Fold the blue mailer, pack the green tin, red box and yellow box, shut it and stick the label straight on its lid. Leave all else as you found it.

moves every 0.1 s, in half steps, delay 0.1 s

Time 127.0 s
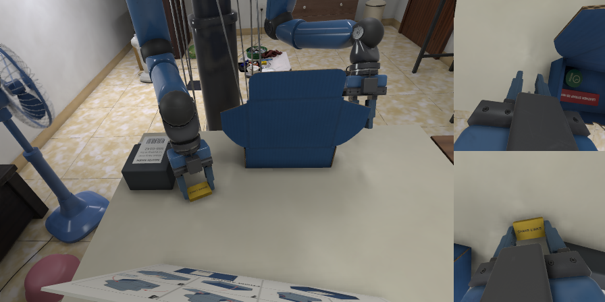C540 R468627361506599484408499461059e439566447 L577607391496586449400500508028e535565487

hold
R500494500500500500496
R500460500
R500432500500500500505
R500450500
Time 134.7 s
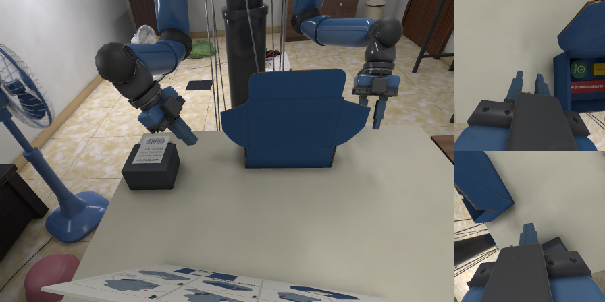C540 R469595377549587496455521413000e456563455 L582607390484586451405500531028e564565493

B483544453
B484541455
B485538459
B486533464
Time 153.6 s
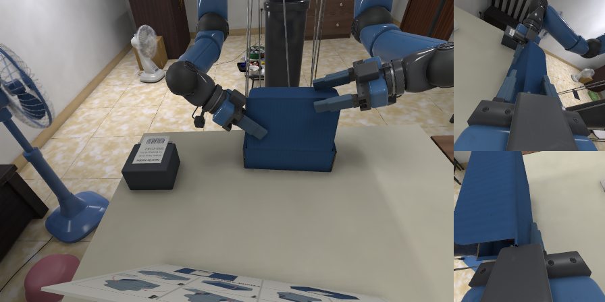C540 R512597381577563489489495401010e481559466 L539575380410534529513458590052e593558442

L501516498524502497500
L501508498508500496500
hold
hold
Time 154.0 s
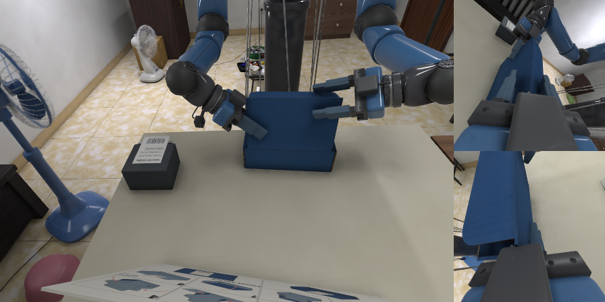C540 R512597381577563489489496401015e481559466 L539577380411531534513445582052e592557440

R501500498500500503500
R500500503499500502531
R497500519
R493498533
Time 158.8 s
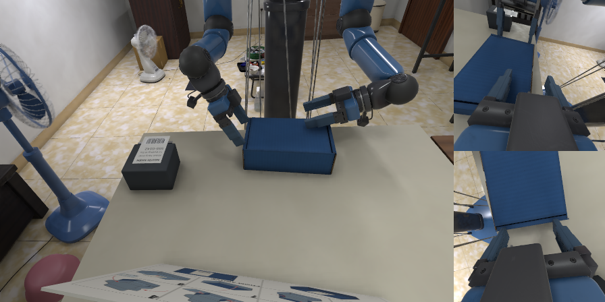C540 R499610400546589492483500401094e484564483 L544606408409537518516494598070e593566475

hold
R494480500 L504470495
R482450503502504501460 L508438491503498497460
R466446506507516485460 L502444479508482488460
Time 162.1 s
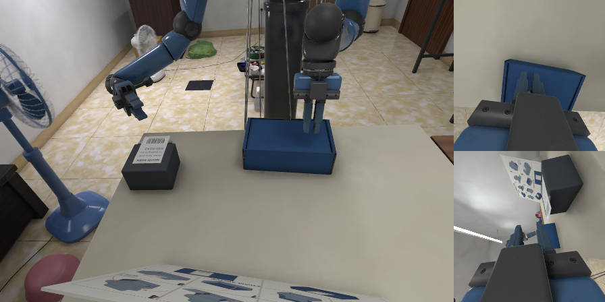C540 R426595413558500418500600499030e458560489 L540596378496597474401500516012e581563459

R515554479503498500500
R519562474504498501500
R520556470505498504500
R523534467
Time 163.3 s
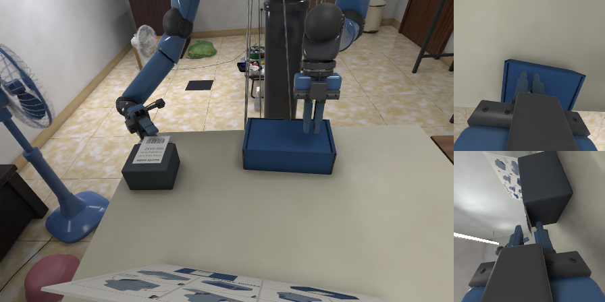C540 R436609399559501419500600500030e452555478 L540596378496597474401500516012e581563459

hold
hold
hold
hold
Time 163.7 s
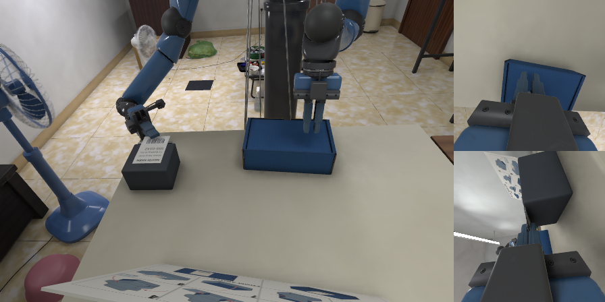C540 R436609398559500419500600500000e451555478 L540596378496597474401500516012e581563459

hold
hold
R500490497
R500478497
R500472494
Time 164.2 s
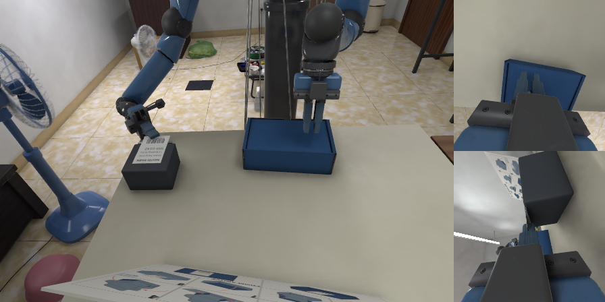C540 R436608398559500419500600500000e454557480 L540596378496597474401500516012e581563459

R500472494
R499468492
R500464487
R500458482
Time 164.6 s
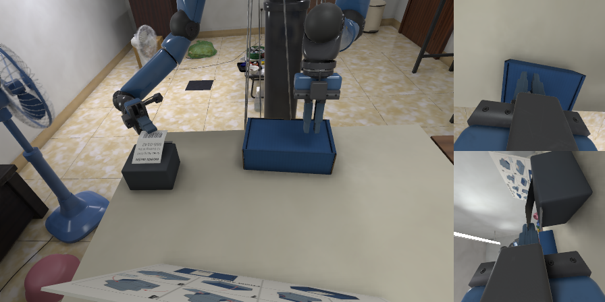C540 R436601396559501419500600500000e459559482 L540596378496597474401500516012e581563459

R498456477
R499452473
R500446469
R499438467
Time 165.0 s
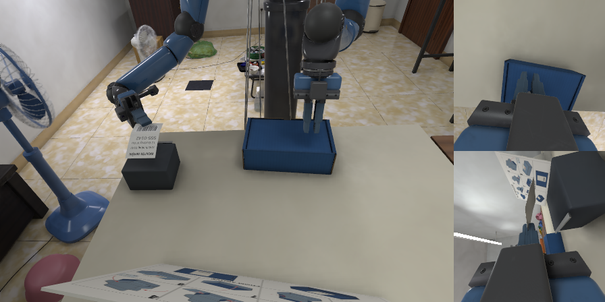C540 R436591391559501419500600500000e461560482 L540596378496597474401500516012e581563459

R499438470
R499460483
R500486494
R500498500
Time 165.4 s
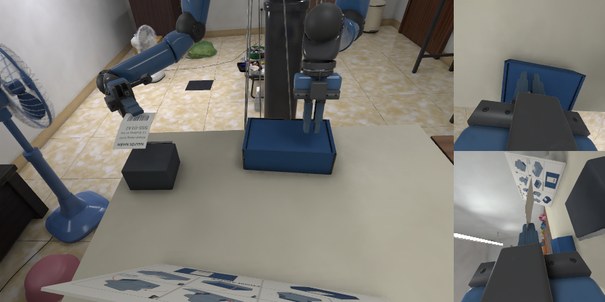C540 R436581386559501419500600501000e462560481 L540596378496597474401500516012e581563459

hold
R506500502500502500500
R543506511
R584512519500502500500
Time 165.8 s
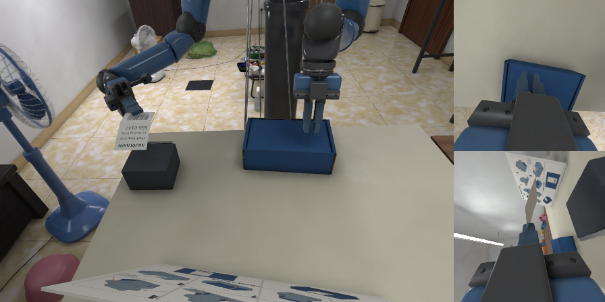C540 R437581386558501419500600500000e466561484 L540596378496597474401500516012e581563459

R600512524500504500500 L502500501
R601512526500504500500
R600514524500504500500
R600514524
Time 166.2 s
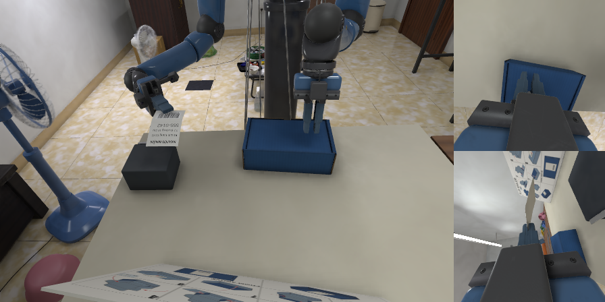C540 R459584391556501417500600501000e483566497 L540596378496597474401500516012e581563459

R598514523498502499500
R598514523498504499500
R600514524500504500500
R601514526
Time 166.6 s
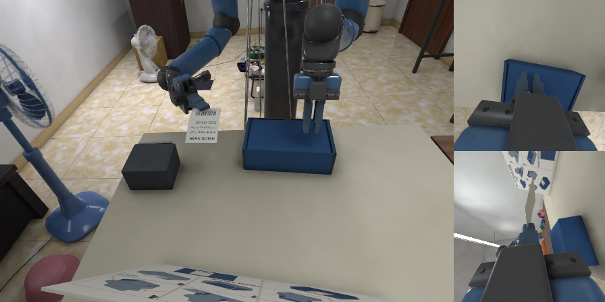C540 R481587396554501416500600501000e494565511 L540596378496597474401500516012e581563459

R600514524500502500500
R598514523498504499500
R598514523498504499500
R598514523
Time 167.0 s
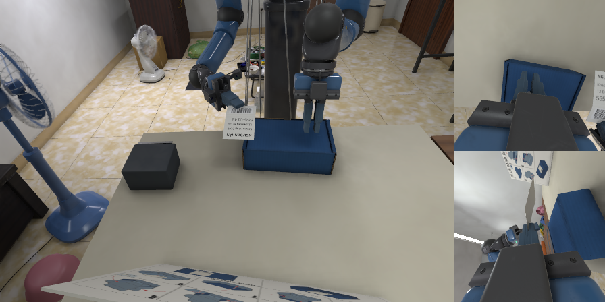C540 R504590401551500414500600501000e492562525 L540596378496597474401500516012e581563459

R595512521499502502500
R591512519499504502500
R561510515
R523506507
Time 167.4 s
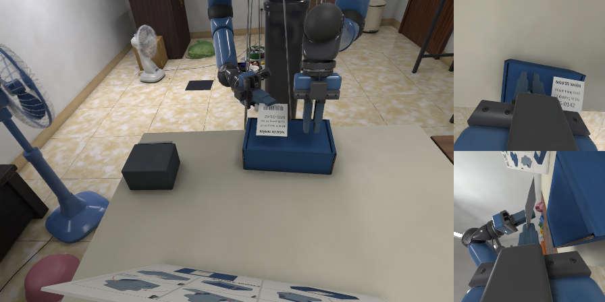C540 R524593405549500413499600500000e482561529 L540596378496597474401500516012e581563459

hold
hold
hold
hold
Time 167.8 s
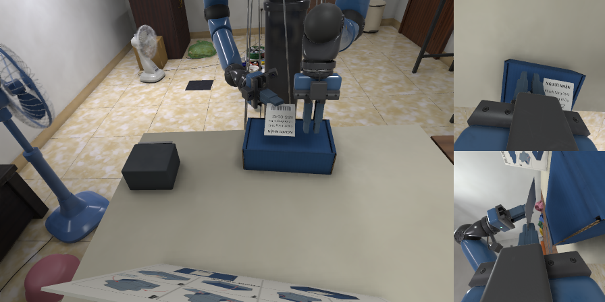C540 R525593405549500413499600500000e482561529 L540596378496597474401500516012e581563459

R499516502501498498500 L478504505
R499534502 L455508509
R499536502 L445510509
R500528500 L445508509
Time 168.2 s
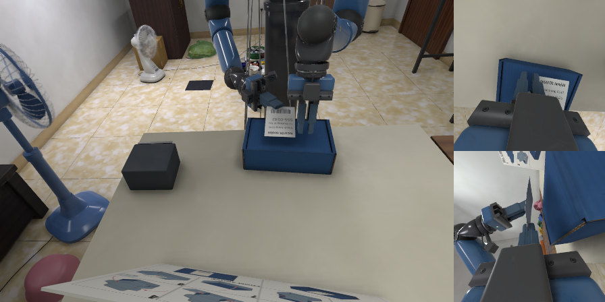C540 R525598406550500413500600501000e482562527 L534597379496597474401500516012e578562458

R500526500 L447508510500498500500
R500524500 L453512510
R500514500 L471522504
L490532502
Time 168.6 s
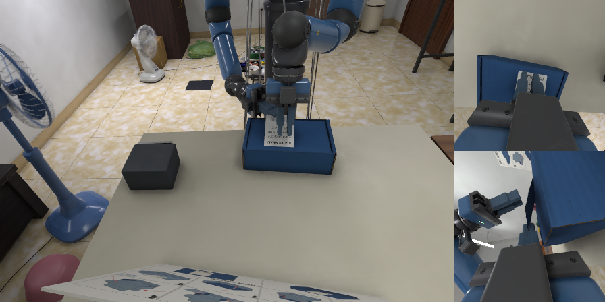C540 R525604406550500413500600501000e483563524 L522600381496597474401500515012e574561456

L500534500
L502532501
L502526501
L500518500
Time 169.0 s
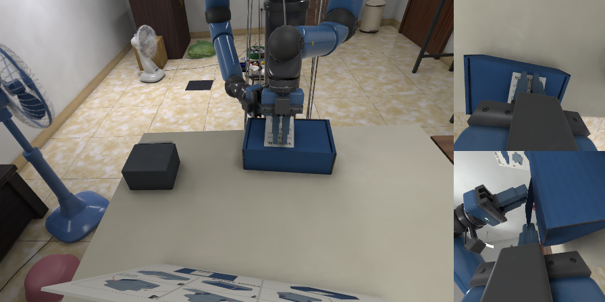C540 R525604405550501413500600501000e483563524 L522608381496597474401500516012e575561457

hold
L501508498
hold
L501506498500500500500
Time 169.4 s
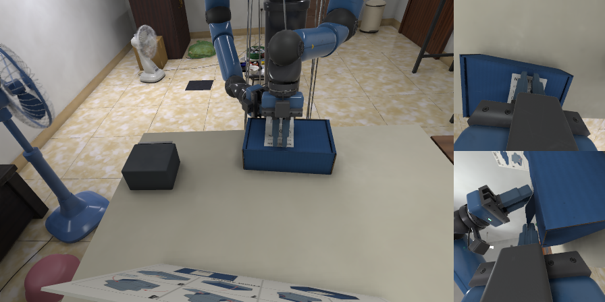C540 R525604405550501413500600501000e483563524 L522608381496597474401500516012e575561457

R500500500500500500500
hold
hold
hold
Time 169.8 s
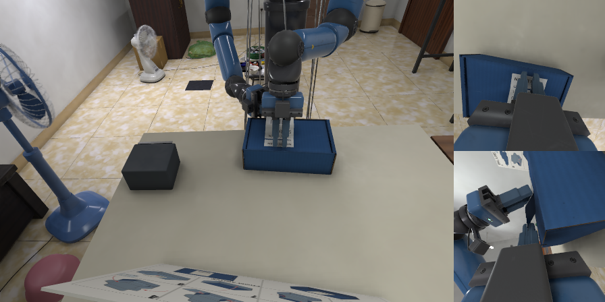C540 R525604405550501413500600502000e483563524 L522608381496597475401500516012e575561457

R500500500500500500500
hold
hold
hold
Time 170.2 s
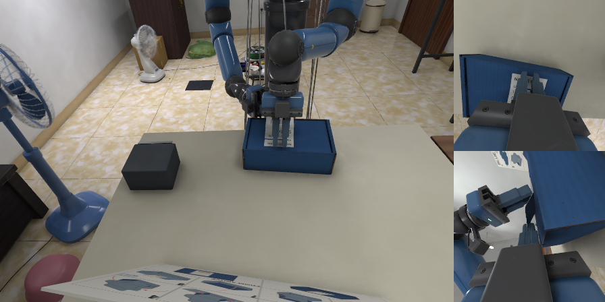C540 R525604405550501413500600502000e483563524 L522608381496597475401500516012e575561457

R500500497500500500514
hold
hold
R500500500
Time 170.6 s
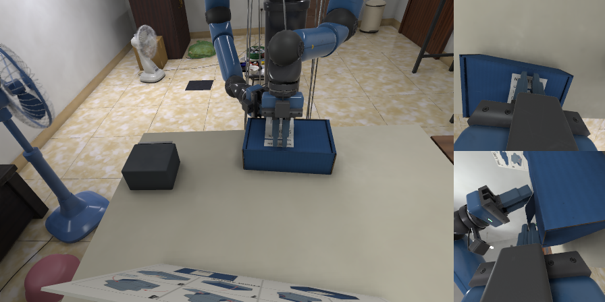C540 R525604405550501413500600502014e483563524 L522608381496597474401500516012e575561457

R500500500
R500498500
R500492503497500500500
R503492515
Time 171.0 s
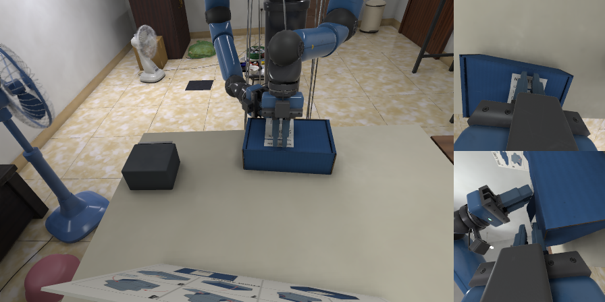C540 R525603405550501413500600501014e483563524 L522608381496597474401500516012e575561457

R505496531
R508500543500498500500
R507500545500498500486
R506504542
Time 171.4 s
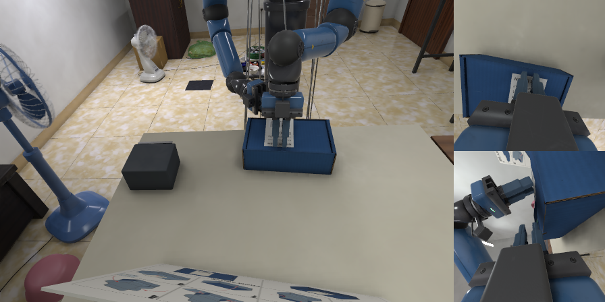C540 R526603414550501413500600501014e479561530 L522608381496597474401500516012e575561457

R506510536
R502522523
R500536506
R501534490 L500506506
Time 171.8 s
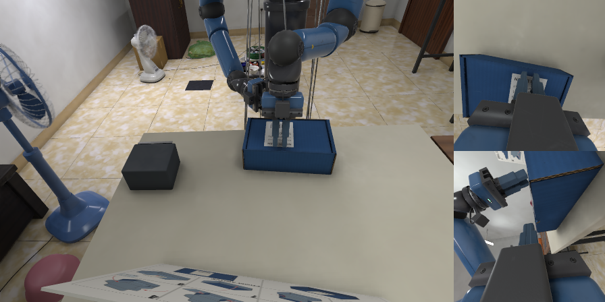C540 R527608419550500414500600500000e477560531 L522608381496597474401500516012e575561457

R499522483 L503506515
R497510485 L506508526
L507508535
L508508541
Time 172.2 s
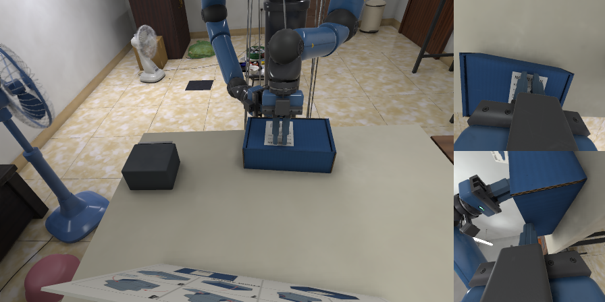C540 R527611417550500414500600500000e479561528 L523608385496596474401500516012e577563461

L506508539
L507508538
L507508538
L506508539
